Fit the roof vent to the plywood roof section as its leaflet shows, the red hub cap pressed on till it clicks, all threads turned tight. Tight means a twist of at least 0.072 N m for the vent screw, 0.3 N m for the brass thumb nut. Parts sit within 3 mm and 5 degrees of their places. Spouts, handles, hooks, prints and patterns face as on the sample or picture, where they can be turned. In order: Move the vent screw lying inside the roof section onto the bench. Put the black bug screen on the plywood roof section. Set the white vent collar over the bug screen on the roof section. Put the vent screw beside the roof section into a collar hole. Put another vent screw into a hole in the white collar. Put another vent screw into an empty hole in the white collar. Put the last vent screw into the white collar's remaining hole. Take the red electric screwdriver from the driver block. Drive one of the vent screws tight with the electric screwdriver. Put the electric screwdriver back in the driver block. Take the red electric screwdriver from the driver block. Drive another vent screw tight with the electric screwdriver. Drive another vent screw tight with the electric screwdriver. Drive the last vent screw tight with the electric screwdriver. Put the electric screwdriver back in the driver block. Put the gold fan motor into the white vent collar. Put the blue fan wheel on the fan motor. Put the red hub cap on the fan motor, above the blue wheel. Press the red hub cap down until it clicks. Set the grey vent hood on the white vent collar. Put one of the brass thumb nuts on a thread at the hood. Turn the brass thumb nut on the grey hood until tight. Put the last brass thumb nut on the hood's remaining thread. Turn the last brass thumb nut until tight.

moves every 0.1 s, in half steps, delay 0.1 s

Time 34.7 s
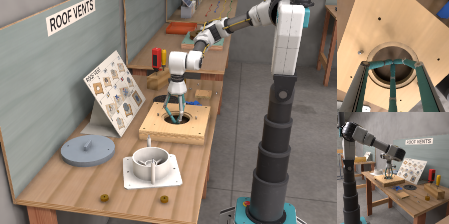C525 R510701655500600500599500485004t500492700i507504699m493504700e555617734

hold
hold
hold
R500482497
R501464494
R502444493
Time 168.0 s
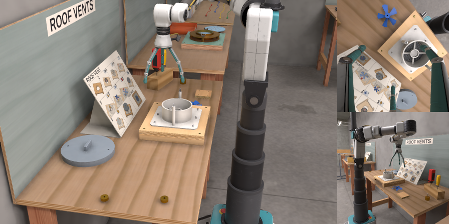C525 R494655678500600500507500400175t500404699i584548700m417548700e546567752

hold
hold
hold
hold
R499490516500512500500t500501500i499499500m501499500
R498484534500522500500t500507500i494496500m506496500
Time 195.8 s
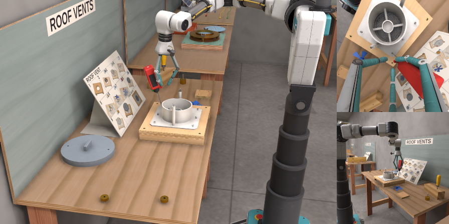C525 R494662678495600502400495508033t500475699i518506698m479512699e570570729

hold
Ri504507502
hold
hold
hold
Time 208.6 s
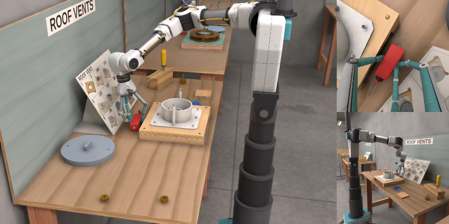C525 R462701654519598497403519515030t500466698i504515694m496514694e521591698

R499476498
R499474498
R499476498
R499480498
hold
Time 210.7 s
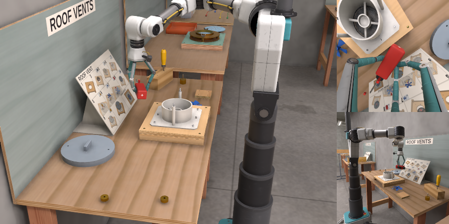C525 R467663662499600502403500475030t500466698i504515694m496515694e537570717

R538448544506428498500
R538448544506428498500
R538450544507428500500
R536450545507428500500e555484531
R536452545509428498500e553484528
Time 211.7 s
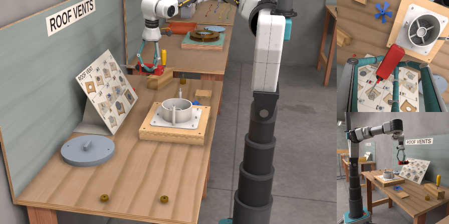C525 R481646683496599511469509405030t500466698i504515694m496515694e557563728

R521480559527434493500
R522484561530434493500
R520486557528438494500
R515488541521454495500
hold
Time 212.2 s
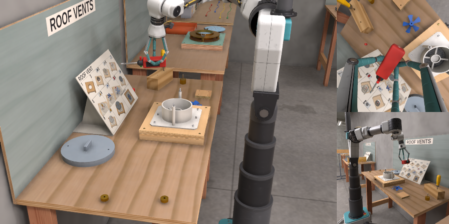C525 R485642697492596526520528406030t500466698i504515694m496515694e565563732

R505494506
R502496499503498500500
Re507496502
hold
hold
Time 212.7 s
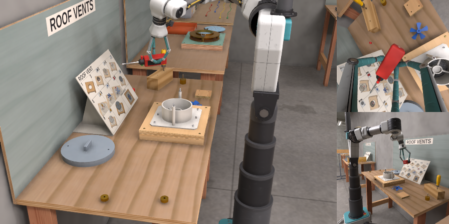C525 R485642700491595529527531409030t500466698i504515694m496515694e566563732

hold
hold
R509492518510480500500
R514488539520458497500
R520486555526442495500
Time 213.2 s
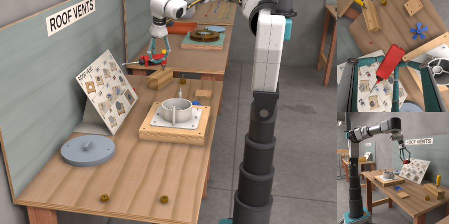C525 R486642701489594531531533411030t500466698i504515694m496515694e568563733

R522486561530436493500
R522486563531436495500
R522488566532436493500
R521488569534438492500
R520488570537438490500
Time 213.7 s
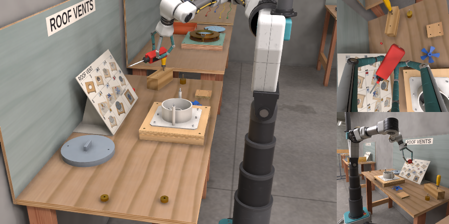C525 R489639715477588542566546441030t500466698i504515694m496515694e582568737

R518490574543442488500
R514492576548446487500
R511494579552452486500i470468478
R509494580555456487500
R507494584560460488500
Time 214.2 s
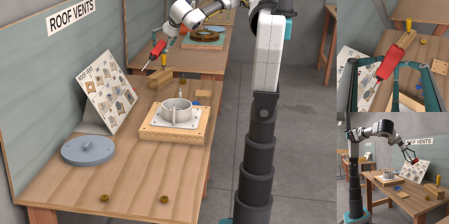C525 R491638732465575556585550486030t500466698i504515694m497515694e594574738

R505496588563464488500
R504498589563466488500
R503498588563468488500
R504496589563468488500
R505498588563468488500
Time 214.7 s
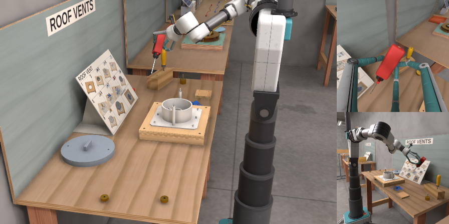C525 R490636752455550574588539528030t500466698i504515694m496515694e603579738

R505498584562470489500
R504502576556472491500
R500508564548478492500
R495516551541484492500e508512497
R489524543535490494500e484514499
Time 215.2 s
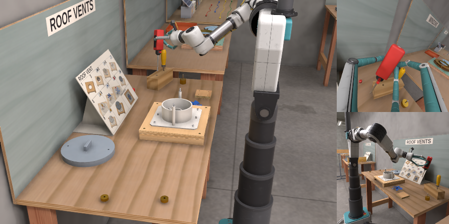C525 R490636769443524579582516555030t500466698i504515694m496515694e609582738

R486530538532492496500e470518500
R485530531529494499500e466520501
R489528523523496498500e470520500
R494518512516498498500
R498506504
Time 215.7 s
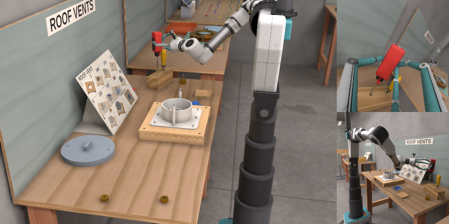C525 R487642777440509579580501560030t500466698i504515694m496515694e603586738

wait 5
R502494496
hold
hold
R502494496501500502500
R502496499504500505500
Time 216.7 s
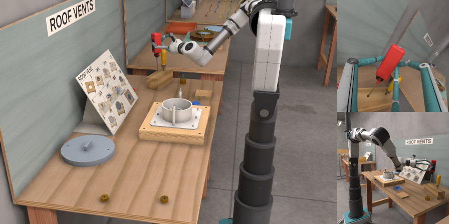C525 R487642777440508579580499560030t500466698i504515694m496515694e603586738

R502500499508500507500
R502506499
R500508497
R500508497
R502510496
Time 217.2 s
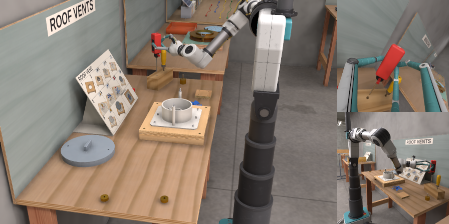C525 R486643778440503580580500560030t500466698i504515694m496515694e600587738

R502510496
R502510496
R502510496
R503510498
R503510498
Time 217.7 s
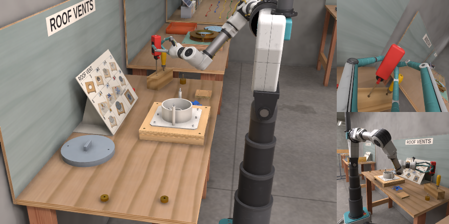C525 R486647777440503580580500561030t500466698i504515694m496515694e599588738

R503510498
R502510496
R502510496
R500508497
R500504497
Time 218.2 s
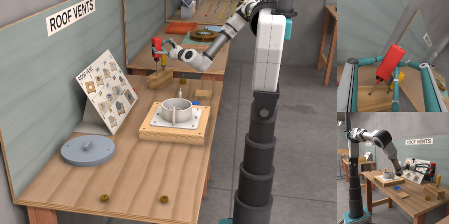C525 R487649778440503580580500560030t500466698i504515694m496515694e597589738

hold
hold
hold
R502510496
R502526496
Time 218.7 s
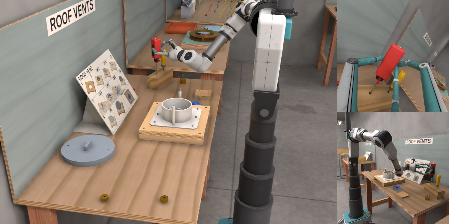C525 R486650778440503580580500560030t500466698i504515694m496515694e597590738

R502540496
R502546496
R502544496
R505538496
R504528495
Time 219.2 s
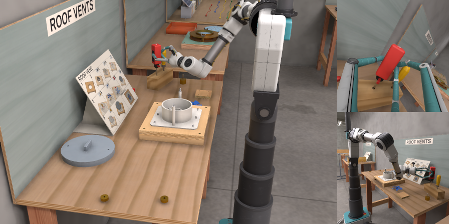C525 R486660778439503580580500561030t500466698i504515694m496515694e592594737

R503520498
hold
hold
hold
hold
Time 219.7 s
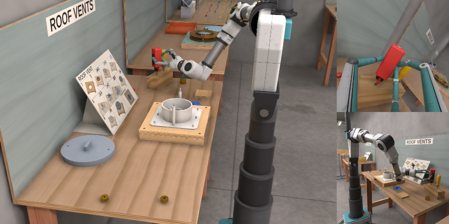C525 R487663778440503580580500560030t500466698i504515694m496515694e590595736

R502496496t500537489i476475485m526479484
Rt500513498i492491496m509491496
Rt500499500i501500500m499500500
Rt500499500
Rt500499500i502501500m499501500
Rt500499500m499501500
Rt500495500i509502501m493502501
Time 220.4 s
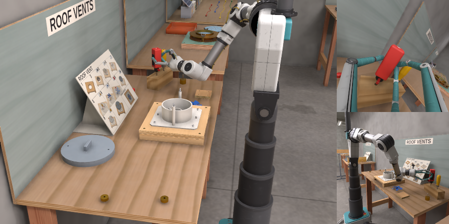C525 R487663778440503580580500560035t500463698i506516694m494516695e590595736

Rt500487501i526508504m477506503
Rt500487501i528506504m473506504
Rt500493501m479504503
Rt500500501i508500501m490501501
Rt500503500i503499501
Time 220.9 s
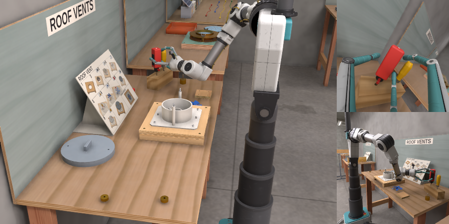C525 R487663777440503580580500560076t500450699i535523699m465523699e590595736

Rt500504500m498500500
Rt500504500
Rt500503500i501500500
Rt500502500
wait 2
R515494479
R529492461
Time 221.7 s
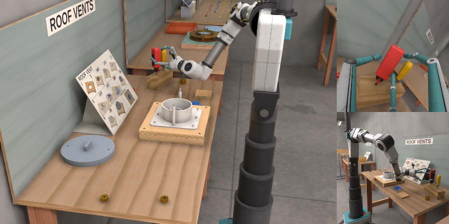C525 R487663777440503580580500560075t500456700i538522699m463522699e590595736

R543488443
R548484434495502504500t500503500i498499500m502498500
R538472437479508508500t500505500i496498500m504497500
R524456445460514517500t500505500
R505440459441522524500t500506499i492496499m507496499
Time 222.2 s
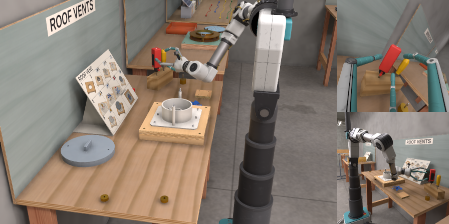C525 R494661768440505580580503560070t500459700i536521699m464521699e595594737

R494432472427526529500t500519496i476486495m523486495
R486428481419528532500t500499500i500500501m499500500
R483426483415530533500i508504502m492504502
R481426484413530534500i513507502
R481426484415532536500
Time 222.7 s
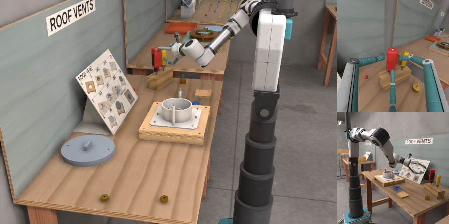C525 R493651763451535580584543533056t500464699i529517700m471517699e603587738

R481432484419538535500m499501500
R480440483423546534500
R478454484428556531500
R476464485435566526500
R476472485439572522500
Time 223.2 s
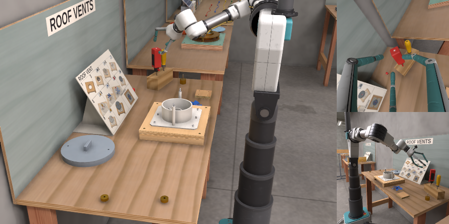C525 R489640759460567563569567472064t500461699i533519699m467519699e604581738

R476476485443576520500
R479480485444578519500e430484500
R480480487446580518500
R482480489446580518500
R483480490445580516500
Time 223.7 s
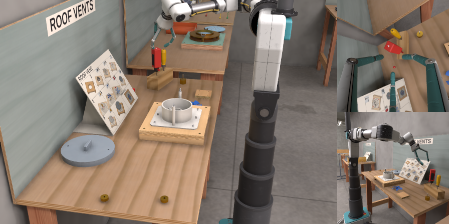C525 R486637756480585548529552420064t500461699i533519699m467519699e590578738

R483482490446578518500
R483482490446578518500
R483486490449582515500
R480490490456586511500e458490494
R478498487462588503500e446492490
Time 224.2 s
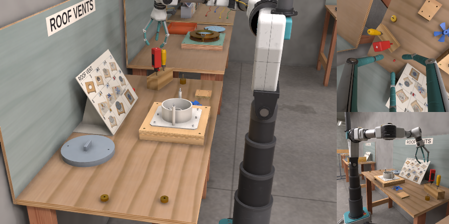C525 R483636754488596524480521404064t500461699i533519699m467519699e583577737

R476502485469590498500e439494488
R476504485474586495500e440500487
R480506487478580494500e446500488
R486504488481564494500
R490502490486546495500
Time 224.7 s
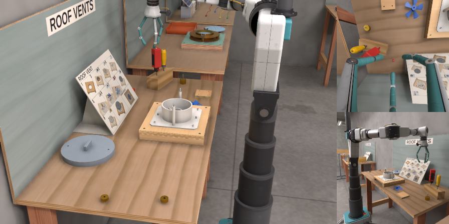C525 R478637750498600504424501435064t500461699i533519699m467519699e570576734

R495500494493526498500
hold
hold
hold
hold
